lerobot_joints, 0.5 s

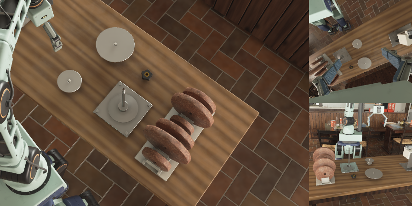R joints -39 5 5 100 0 76 45, 324 286 402, 0 0 -100, 0 100 0, 138. Torso joints 405. Base. Camera 116 -356 1563, 27 20 -94, 77 -64 8
{"j1.pos": -39.1, "j2.pos": 4.6, "j3.pos": 5.4, "j4.pos": 99.8, "j5.pos": -0.5, "j6.pos": 75.6, "j7.pos": 44.6, "grip.pos": 100, "t1.pos": 405.0, "forward.pos": 0.0, "left.pos": 0.0, "turn_left.pos": 0.0}

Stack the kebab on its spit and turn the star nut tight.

{"j1.pos": -38.6, "j2.pos": 7.2, "j3.pos": 5.3, "j4.pos": 99.4, "j5.pos": -0.1, "j6.pos": 76.1, "j7.pos": 40.9, "grip.pos": 100, "t1.pos": 404.9, "forward.pos": 0.0, "left.pos": -0.3, "turn_left.pos": 0.0}
